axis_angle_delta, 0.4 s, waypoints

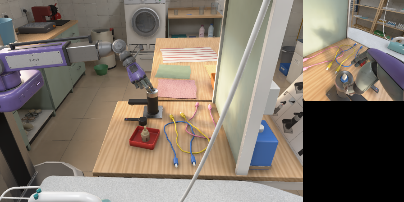R 782 -20 164, 45 16 -88, 31 -95 -1, 57, tips 15 11 122, 23 82 123, 6 82 123, -9 31 78, -18 32 70. Base. Camera 860 -1009 670, -6 86 -51, 100 5 -3

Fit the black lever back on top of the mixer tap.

position: -6.0 -9.6 -5.4; rotation: 0.03 -0.15 0.99 16.6; gripper: 5.4; thumb: 0.0 0.2 0.0; index: 0.0 0.0 0.0; middle: 0.0 0.0 -0.1; ring: 0.0 0.0 -0.1; little: 0.0 0.0 0.1
base: 0.0 0.0 0.0
